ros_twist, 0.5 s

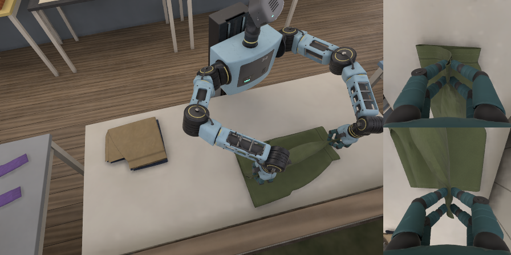R 504 -274 140, -14 4 -99, 94 -32 -14, 2, tips 18 -5 131, 19 13 131, -19 12 131, -19 -5 131. L 558 141 93, -23 7 -97, 92 -31 -24, 1, tips 19 12 130, 19 -5 132, -19 -6 132, -19 11 131. Base. Camera 658 -642 1041, -47 24 -85, 53 85 -6

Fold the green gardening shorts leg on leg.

right_twist: {linear: {x: 0.056, y: -0.018, z: -0.101}, angular: {x: 0.00, y: 0.00, z: 0.00}}
right_gripper: {position: 0.000}
right_thumb: {thumb_x: 0.000, thumb_y: 0.000, thumb_z: 0.000}
right_index: {index_x: 0.000, index_y: 0.000, index_z: 0.000}
right_middle: {middle_x: 0.000, middle_y: 0.000, middle_z: 0.000}
right_ring: {ring_x: 0.000, ring_y: 0.000, ring_z: 0.000}
left_twist: {linear: {x: 0.035, y: -0.012, z: -0.056}, angular: {x: 0.00, y: 0.00, z: 0.00}}
left_gripper: {position: 0.000}
left_thumb: {thumb_x: 0.000, thumb_y: 0.000, thumb_z: 0.000}
left_index: {index_x: 0.000, index_y: 0.000, index_z: 0.000}
left_middle: {middle_x: 0.000, middle_y: 0.000, middle_z: 0.000}
left_ring: {ring_x: 0.000, ring_y: 0.000, ring_z: 0.000}
cmd_vel: {linear: {x: 0.000, y: 0.000}, angular: {z: 0.000}}
